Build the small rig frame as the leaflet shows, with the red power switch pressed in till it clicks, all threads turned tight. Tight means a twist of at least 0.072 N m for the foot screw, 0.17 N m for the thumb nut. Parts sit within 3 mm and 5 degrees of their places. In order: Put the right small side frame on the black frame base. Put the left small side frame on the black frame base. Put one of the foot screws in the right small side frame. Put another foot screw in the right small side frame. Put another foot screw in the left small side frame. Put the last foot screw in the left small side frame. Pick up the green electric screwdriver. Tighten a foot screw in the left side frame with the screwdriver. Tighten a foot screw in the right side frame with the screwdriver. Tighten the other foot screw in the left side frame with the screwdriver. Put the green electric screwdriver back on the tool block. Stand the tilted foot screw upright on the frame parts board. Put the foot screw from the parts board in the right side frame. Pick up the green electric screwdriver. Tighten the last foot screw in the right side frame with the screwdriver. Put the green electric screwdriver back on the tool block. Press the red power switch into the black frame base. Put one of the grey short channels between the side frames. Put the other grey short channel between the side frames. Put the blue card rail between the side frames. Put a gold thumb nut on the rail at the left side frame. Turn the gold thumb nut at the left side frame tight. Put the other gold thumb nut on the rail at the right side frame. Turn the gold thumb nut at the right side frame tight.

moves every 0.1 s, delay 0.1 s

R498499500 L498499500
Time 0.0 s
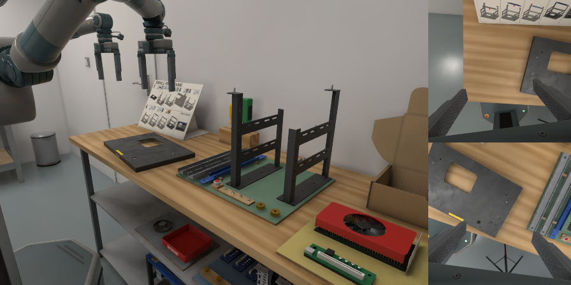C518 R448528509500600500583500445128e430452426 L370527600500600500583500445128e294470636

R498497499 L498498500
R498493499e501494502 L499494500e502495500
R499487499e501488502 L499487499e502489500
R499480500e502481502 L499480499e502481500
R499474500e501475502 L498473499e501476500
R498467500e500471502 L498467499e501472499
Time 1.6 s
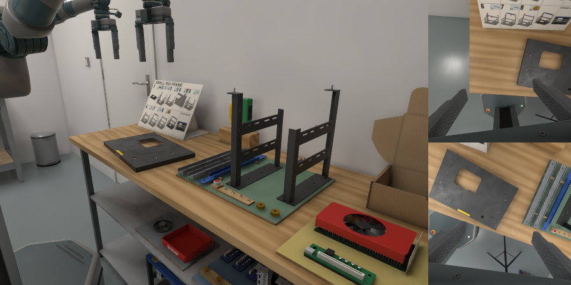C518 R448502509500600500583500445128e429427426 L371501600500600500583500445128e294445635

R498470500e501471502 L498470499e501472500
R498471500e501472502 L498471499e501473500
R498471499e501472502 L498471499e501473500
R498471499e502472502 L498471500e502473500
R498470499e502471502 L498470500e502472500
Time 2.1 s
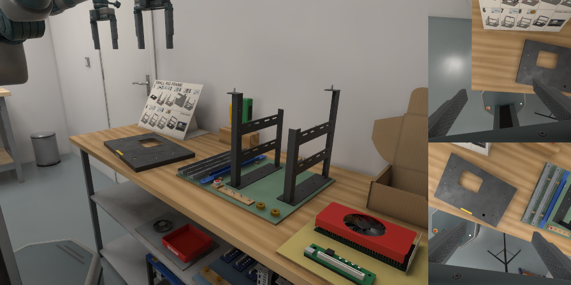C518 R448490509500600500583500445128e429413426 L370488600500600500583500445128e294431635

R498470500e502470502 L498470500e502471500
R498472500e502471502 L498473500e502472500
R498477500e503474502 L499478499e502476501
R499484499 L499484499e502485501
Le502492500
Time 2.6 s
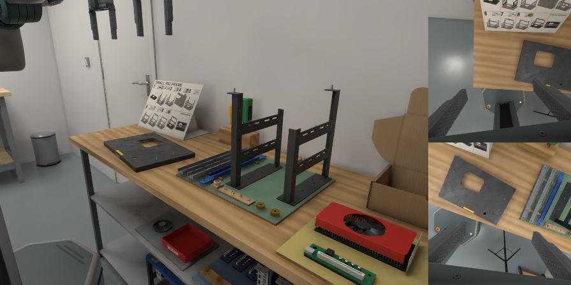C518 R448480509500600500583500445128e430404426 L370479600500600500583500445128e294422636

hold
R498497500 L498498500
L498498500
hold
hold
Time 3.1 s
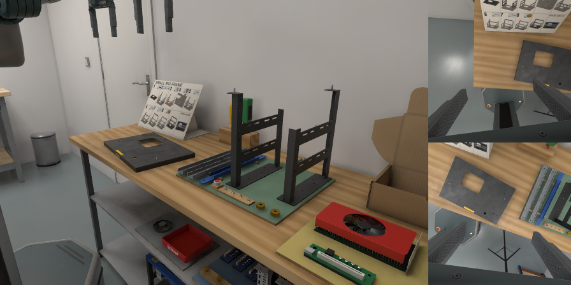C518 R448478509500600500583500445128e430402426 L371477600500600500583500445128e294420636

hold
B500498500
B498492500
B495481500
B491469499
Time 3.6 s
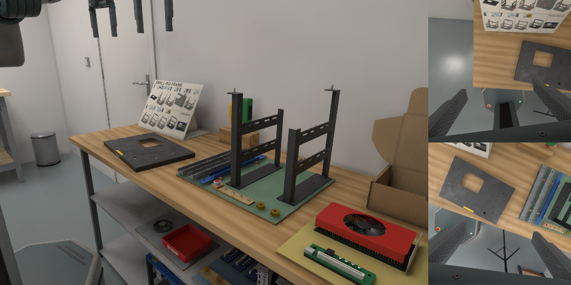C518 R449478508500600499583500445128e432402423 L372477599500600500583500445128e297420633

B489459499
B487452498
B485446498
B484442498
B484441499
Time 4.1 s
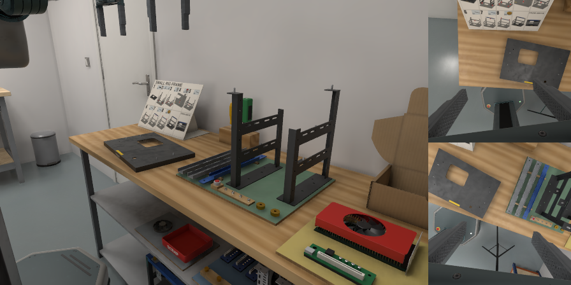C518 R466478488500600500583500444128e445402407 L389477579500600500583500444128e311420617

B485444499
B486448499
B488454499
B490461499
R497498501 B492471499
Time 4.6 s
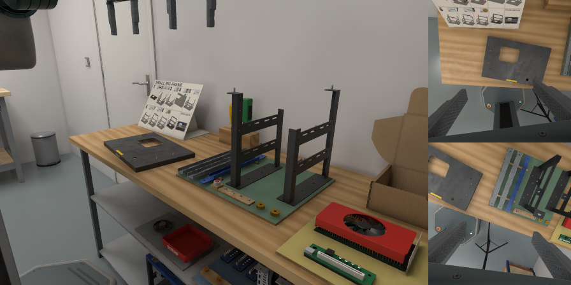C518 R486478464500600500583500444128e467402382 L410477556500600500583500444128e333420593

B495483499
hold
hold
hold
hold
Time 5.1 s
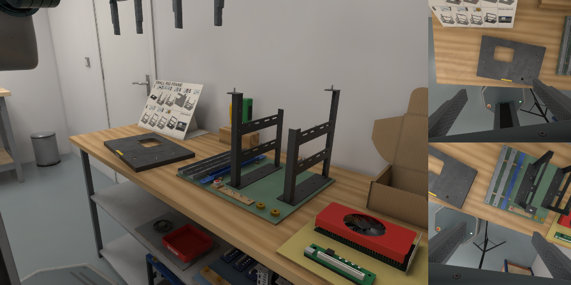C518 R488478462500600500583500444128e470401379 L412477554500600500583500444128e335420589

hold
hold
hold
hold
hold
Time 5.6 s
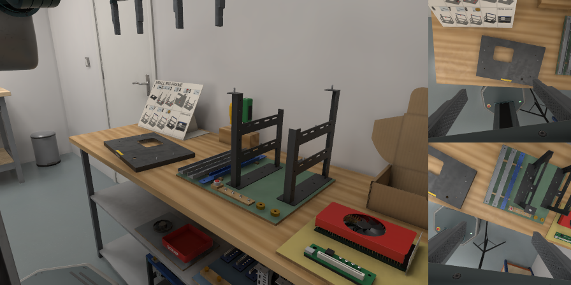C518 R489478460500600500583500444128e470402378 L413477552500600500583500444128e336420589

hold
hold
hold
L488499504
L476499511
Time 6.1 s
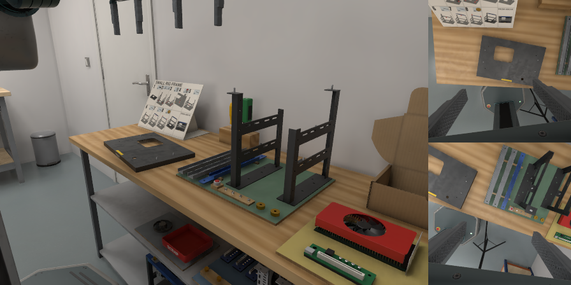C518 R489478461500600500583500444128e470402378 L412477553500600500583500444128e336420589

L461499519
L452499525
L446499527
L445499528e446504516
L445499527
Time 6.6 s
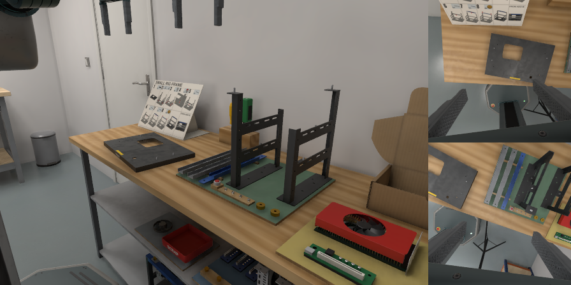C518 R488478461500600500583500444128e470402378 L395477562500600500583500444128e318422596

L445499527
L444499527
L444499528
L444499528
L444500528e442511503
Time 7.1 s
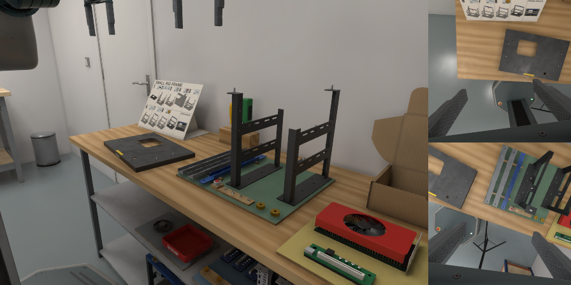C518 R488478461500600500583500444128e470402378 L375477573500600500583500444128e295426600

L444500528e442510500
L444500527e442510497
L444499527e443511495
L444499527e444513493
L444499528e447514491
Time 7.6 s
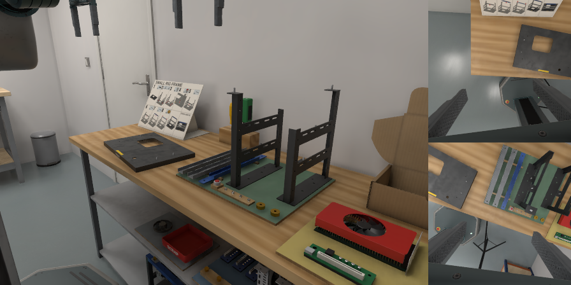C518 R488478461500600500583500444128e470402378 L355477583500600500583500444128e276429600

L444500528e446513488
L444500528
L445499528
L445499527
L446499527
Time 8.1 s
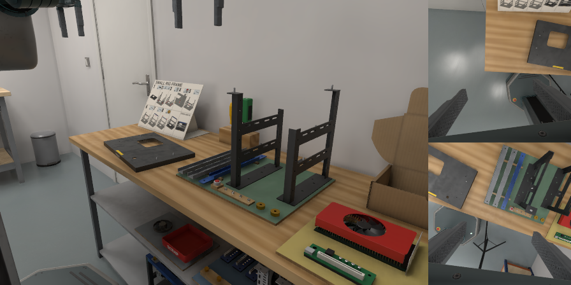C518 R488478461500600500583500444128e470402378 L332477595500600500583500444128e251435594

L450499524
L458499520
L471499513
L484500507
hold
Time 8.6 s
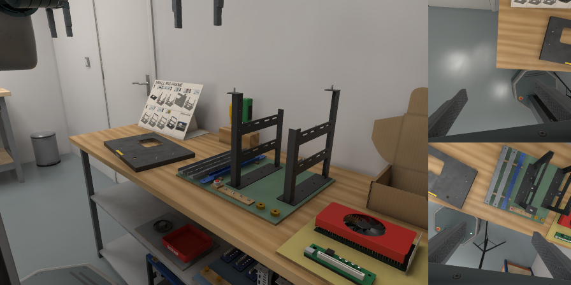C518 R488478461500600500583500444128e470402378 L317477603500600500583500444128e239440589

hold
L499499499
hold
hold
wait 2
L498498498
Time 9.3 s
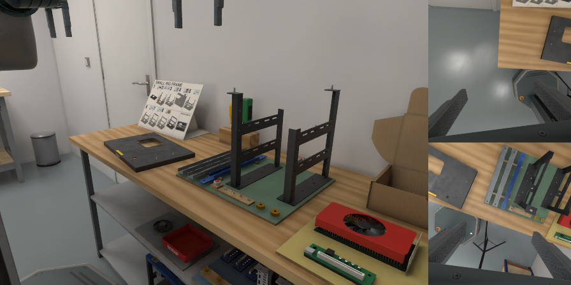C518 R488478461500600500583500444128e470402378 L317477603500600500583500444128e239440588

hold
hold
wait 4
R501500500501500499500
R502500501502499499500
R505501502503499498500e500501498
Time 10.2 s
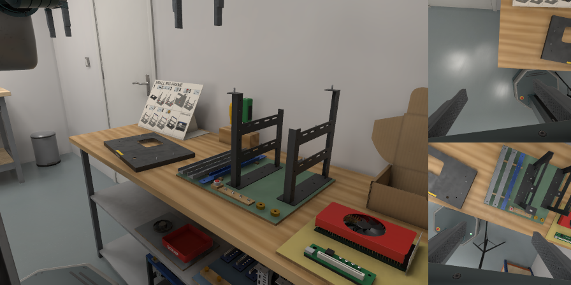C518 R489478461500600500583500444128e470402378 L317476603500600500583500444128e239440588

R507501503504499498500e499501497
R510502504506498497500e498502495
R512503505507498496500e498504493
R515503506508497495500e498506492
R517503507509496494500e498507491
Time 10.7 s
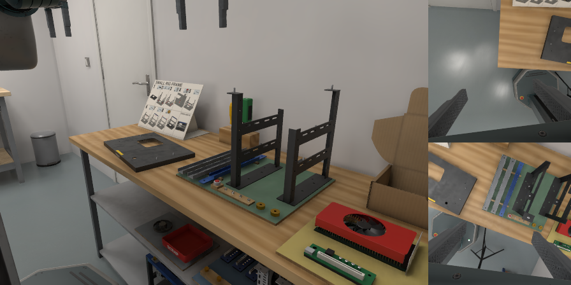C518 R492479463503600507584501446128e469403376 L317476603500600500583500444128e239440588

R520503508510496493500e498508489
R522503509511495492500e497509488
R524502510512495491500e497511487
R525501511513494490500e497512486
R527500513514493489500e497514485
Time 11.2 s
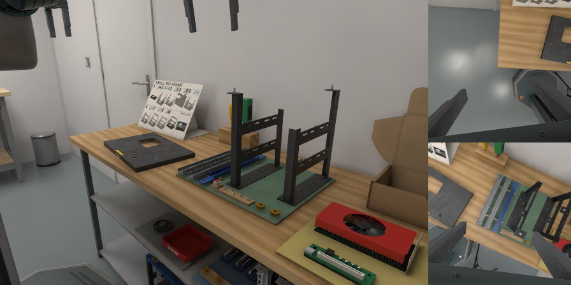C518 R501480467512597521587500451128e468407372 L317476603500600500583500444128e239440588

R527499514515492488500e497515485
R528498514515491487500e497517485
R529497515515491485500e497518484
R529495515516490484500e497520484
R528493517516489483500
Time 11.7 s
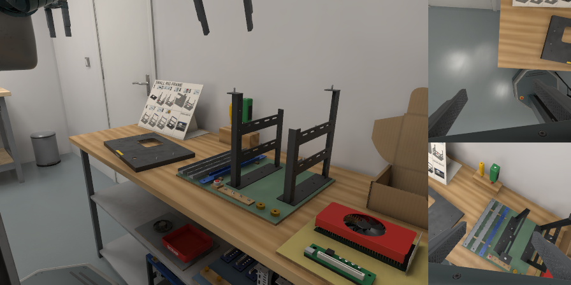C518 R512480472524588541592494461128e467413365 L317476603500600500583500444128e239440588

R526491518516488482500
R524489519516488480500
R522487519516487479500e499526486
R518485520517486478500e500528487
R514483522517485476500e501530488
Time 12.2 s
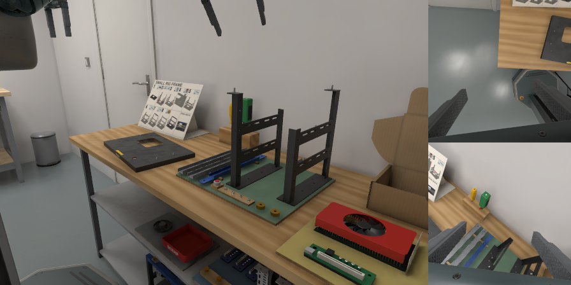C518 R522477480534569564594478474128e466421359 L317476603500600500583500444128e239440588

R510480522517485475500e502531490
R505479523517485474500e503530492
R499476524517484473500e504531494
R494474524517483471500e505530497
R488471524517482469500e506530499
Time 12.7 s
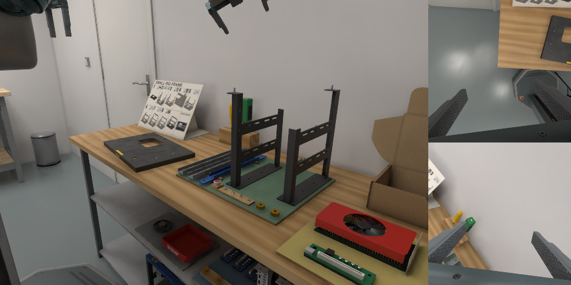C518 R525469490537536586584448486128e466435355 L317476603500600500583500444128e239440588

R482468523517482467500
R477463522517482463500e508529503
R471458520517482458500
R465454518516482452500
R459451516516483447500e511528507
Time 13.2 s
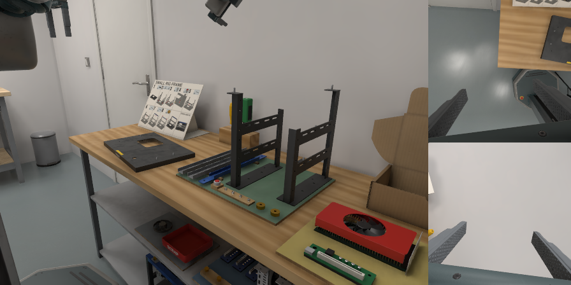C518 R518456498525504597556418488128e468443355 L317476603500600500583500444128e239440588

R453451513516484442500e513526511
R447453509517485437500e514524513
R441459506517485433500e515519514
R437467502517486430500e515515516
R434477499518486429500e515513518 Le501497500
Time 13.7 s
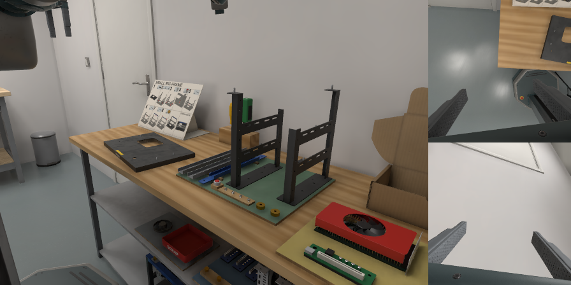C518 R500438503494474596483405474128e472453358 L317476603500600500583500444128e239440588

R434489495519486429500e514510518
R435500493519485429500e515508519 Le500498500
R439513490519485431500e514505520
R445523488519483432500e514503520
R453533486518482434500e514501520 Le502501502
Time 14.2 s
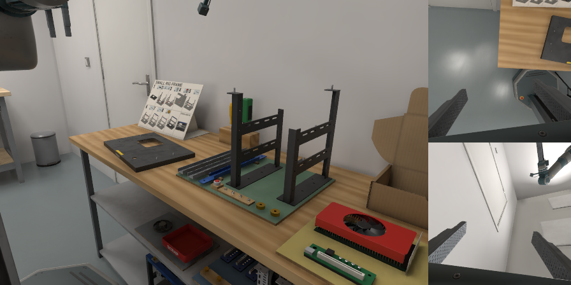C518 R473437501447481583421474444128e478457365 L317476603500600500583500444128e239439588

R462540484517481436500e514499520
R472546483516480438500e513495519
R483551481514478440500e513493518
R494552479511478443500e512492517
R505551478509477446500
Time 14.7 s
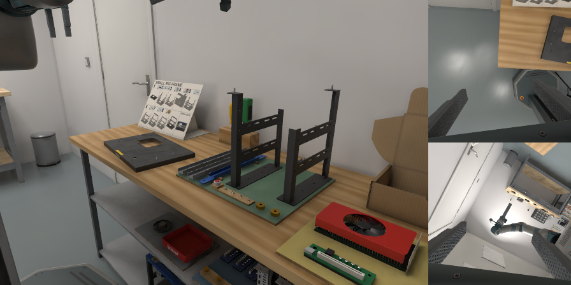C518 R463453495427515567443542429128e482457371 L317476603500600500583500444128e239440588

R514550477507477448500
R523546476505477451500
R530542474502477454500
R536536473500478457500e508489514
R541530472498478460500
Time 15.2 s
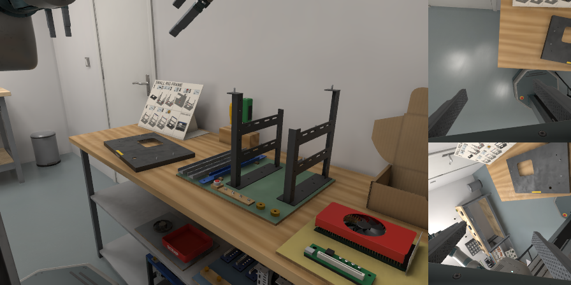C518 R471473485437562546511566426128e486453377 L317476603500600500583500444128e239440588

R544524471496479463500
R546518470494481466500e505490512
R546513470493482468500
R546507470492484471500
R544503471491485474500
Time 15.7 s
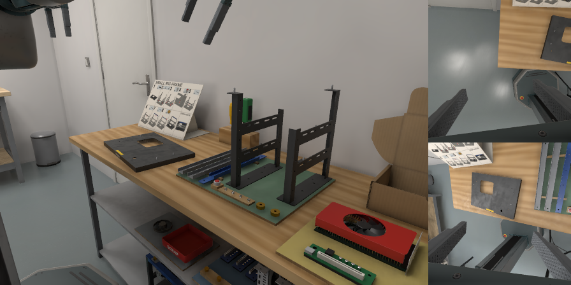C518 R489481474462588528557546432128e487450380 L317476603500600500583500444128e239439588

R541498471490487477500
R538495472490489479500e502491508
R534493473490490482500e500487505
R531491475491492484500e498482501
R527490476491493486500e497477500
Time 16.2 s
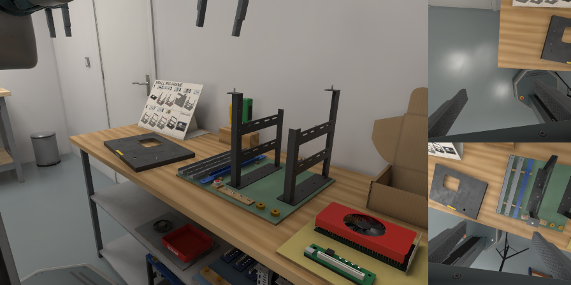C518 R503480465483598513575522438128e488448382 L317476603500600500583500444128e239439588

R525489477492494487500e497480499
R523489478492494488500e498482501
R520489481493495490500
R514491486495497493500
R509494490496498495500
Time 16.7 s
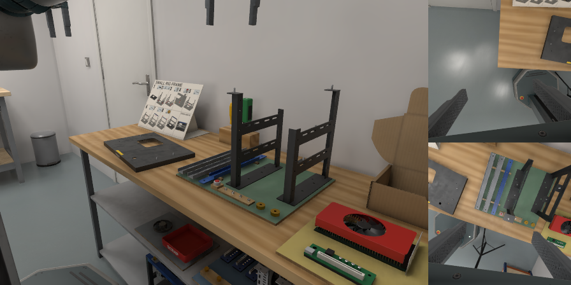C518 R512477457497600503582504443128e487442381 L317476603500600500583500444128e239440588

R505496493
hold
R500498498
hold
hold
hold
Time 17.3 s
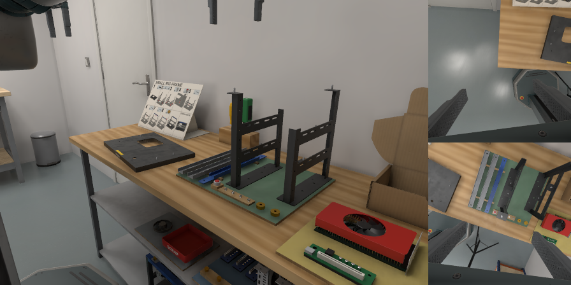C518 R514476455500600500583500444128e487441382 L317476603500600500583500444128e239440588

hold
R498498499
R497498499
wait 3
R500500499500501500460
R504503498500508500460
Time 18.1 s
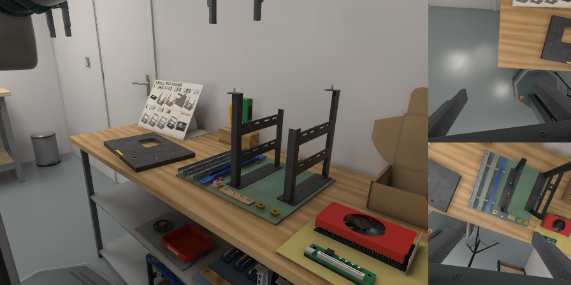C518 R514475455500600500583500444128e487441381 L317476603500600500583500444128e239440588

R509508497500517500460
R516515495500529500460e502509501
R522520494500539500460
R526524493500545500460
R528526492500549500472
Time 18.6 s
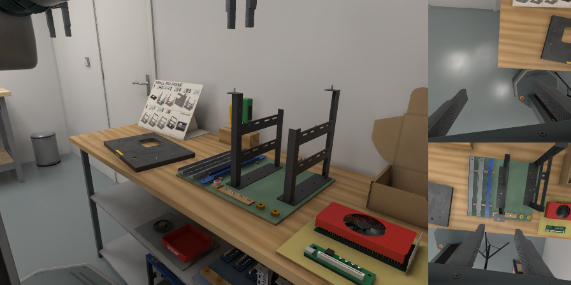C518 R520481454499600500556500417048e488444382 L317476603500600500583500444128e239440588

R528526492500550499500
R528526492500550499500
R528526493500550499500
R529526492500550499500
R529526493500550499500
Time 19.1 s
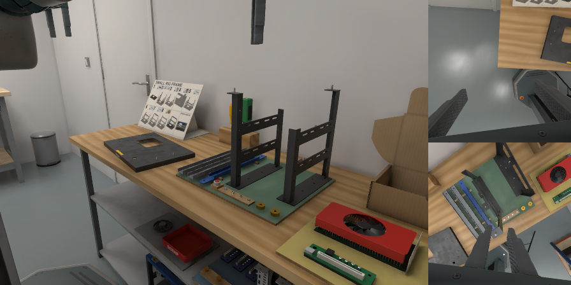C518 R532492451499600500492500400030e488446382 L317476603500600500583500444128e239440588

R529526492500550499500
R529526493500551499500
R529526493500551499500
R528526493500551499500
R528526493500550499500
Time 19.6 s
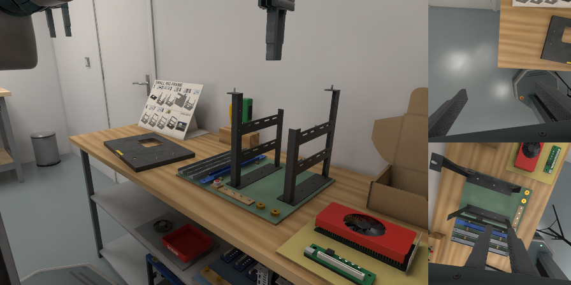C518 R544503449499600500430499428030e489447385 L317476603500600500583500444128e239440588

R528526492500550499500
R529526492500550499500
R529526493500550499500
R529526493500550499500
R529526493500550499500
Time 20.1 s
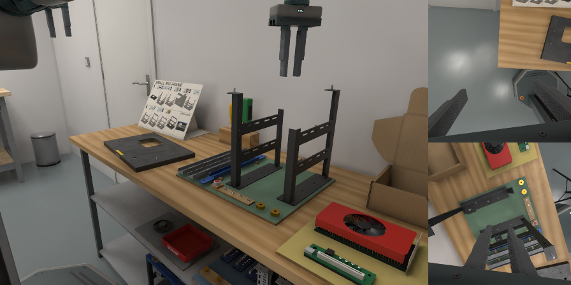C518 R554512446499600500402499481030e491447389 L317476603500600500583500444128e239440588

R529526493500551499500
R529526493500551499500
R528526493500550499500
R529528492500546499500
R528531493500540498500
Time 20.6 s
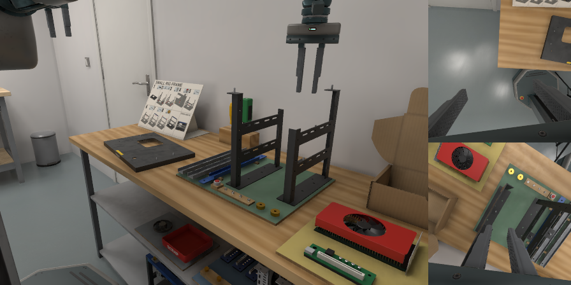C518 R567524444498600500415499553030e495447400 L317476603500600500583500444128e239440588

R523537494500528498500
R516539496
R509530497
R504517498
hold
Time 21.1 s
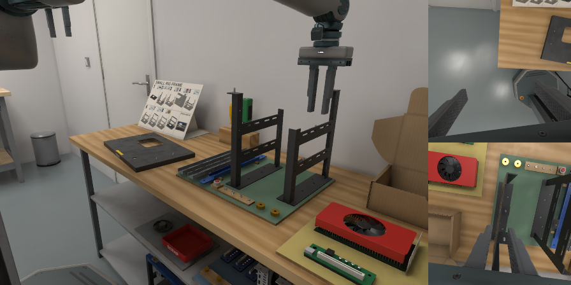C518 R574537442500600500430499572030e497452408 L317476603500600500583500444128e239440588

hold
R498499500500500500500
hold
hold
hold
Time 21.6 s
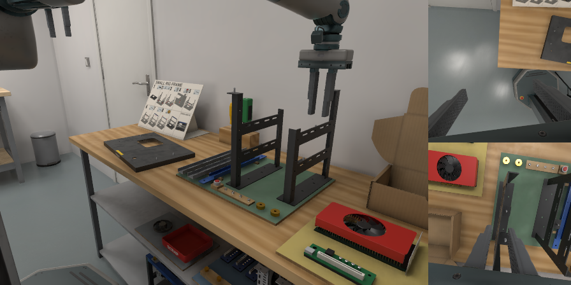C518 R574538442500600500430500572030e497452408 L317476602500600500583500444128e239440588

R498511499
R497523499
R497532499
R498535499
R499534500
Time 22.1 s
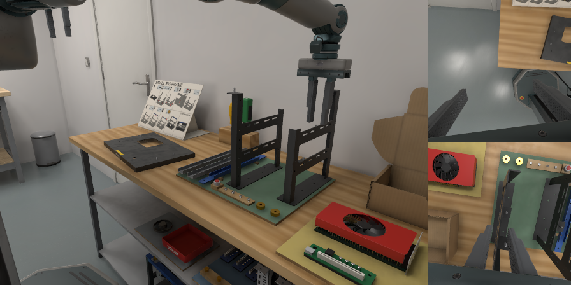C518 R574545442500600500430499572030e498455409 L317476602500600500583500444128e239440588

R499531500
R498521500
R498511499
hold
hold
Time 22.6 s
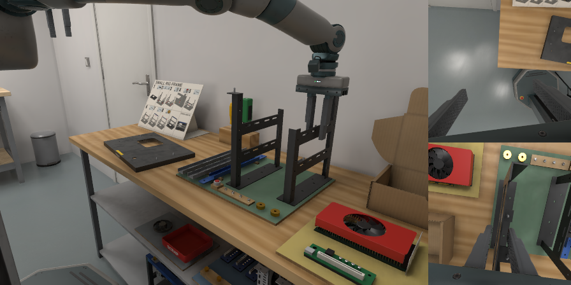C518 R574555442500600500430500572030e498460413 L317476603500600500583500444128e239440588

hold
hold
R499499500500499500470
hold
hold
hold
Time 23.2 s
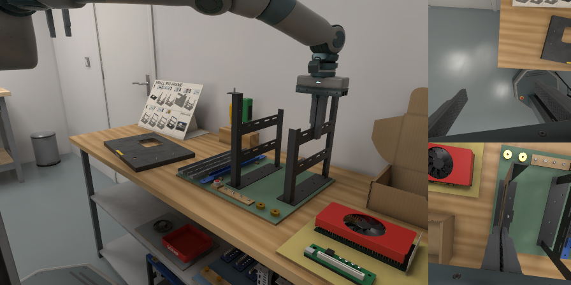C518 R574555442500600500430500572002e498460413 L317476603500600500583500444128e239440588

R498498500500500500500
hold
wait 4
R499489500
R498479501
R497462506
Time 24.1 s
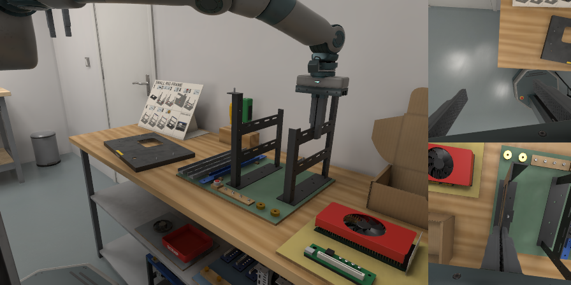C518 R574554442499600500430500571002e498459413 L317476603500600500583500444128e239440588

R494447512
R491435520501501499500
R489430526e500469498
R489429530501501500500e498470503
R489430531501502500500
